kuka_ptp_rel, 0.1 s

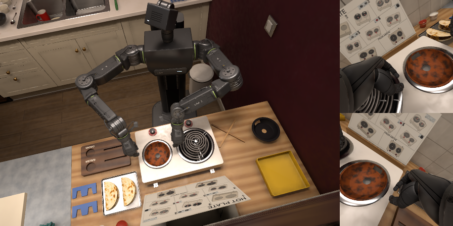R joints 95 54 -98 96 83 -52 39, 585 -204 987, -12 20 -97, 98 20 -8, 6, tips 13 26 103, 13 53 104, 5 36 62, -8 34 55, -18 33 50. L joints 109 18 -115 100 70 -60 104, 551 -13 988, -5 -21 -98, -98 -17 9, 8, tips 13 -24 103, 13 -54 104, 5 -37 62, -9 -34 55, -18 -33 50. Torso joints 714. Base. Camera 968 10 2030, -50 -3 -87, 5 100 -6

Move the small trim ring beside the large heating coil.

R: PTP_REL {A1 -0.94, A2 -0.12, A3 -0.25, A4 -0.25, A5 -0.69, A6 0.96, A7 0.12}
R: GRIP(13.3)
L: PTP_REL {A1 -0.59, A2 -0.54, A3 -0.87, A4 -0.16, A5 -0.97, A6 0.67, A7 1.05}
L: GRIP(11.3)
L: SET_thumb({thumb_x 0.2, thumb_y 1.9, thumb_z 0.3})
L: SET_index({index_x -0.8, index_y -3.9, index_z 0.2})
L: SET_middle({middle_x -1.0, middle_y 0.0, middle_z 0.6})
